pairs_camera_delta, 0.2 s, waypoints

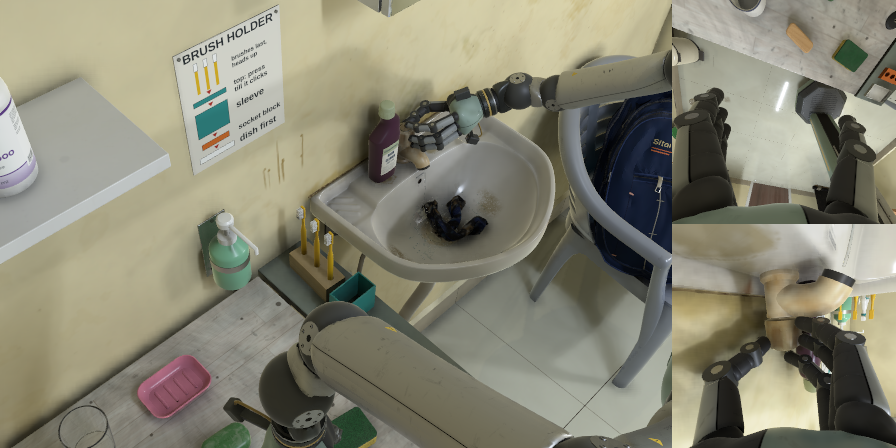R 165 -201 1624, -94 33 9, 19 74 -65, 32, tips 0 -25 144, 23 21 147, 0 24 147, -23 6 146. L -42 319 944, -1 66 75, 53 -63 57, 126, tips 0 76 145, 23 -74 147, 0 -74 147, -23 -74 147. Base. Camera 1259, 1 -66 -75

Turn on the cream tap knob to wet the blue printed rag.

R: position x=-6 y=+1 z=-1 rotation rx=+0.5 ry=-3.0 rz=-3.5 grip=-14 thumb thumb_x=+0 thumb_y=+5 thumb_z=-1 index index_x=+0 index_y=-6 index_z=-2 middle middle_x=+0 middle_y=-5 middle_z=-1 ring ring_x=+0 ring_y=+1 ring_z=+0 | L: position x=-1 y=+0 z=+0 | base forward=+0 left=+0 turn_left=+0.0
